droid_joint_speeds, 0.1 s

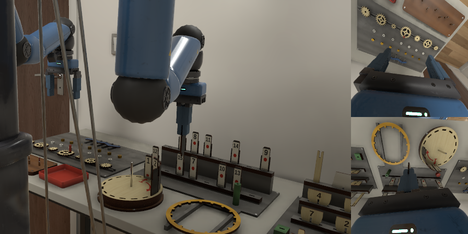R joints -2 -13 126 0 -113 3, 341 -209 214, 1 0 -100, 3 100 0, 3. L joints 9 23 84 0 -107 -9, 565 296 224, 0 0 -100, 0 100 0, 94. Torso joints 845. Base. Camera -555 -462 455, 93 29 -22, 31 -95 6

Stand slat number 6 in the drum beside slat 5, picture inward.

[-0.92, -0.23, 0.07, -0.07, 0.12, 2.38, 1.00, 0.00, 0.00, 0.00, 0.00, 0.00, 0.00, 0.00, 0.000, 0.000, 0.000, 0.00]
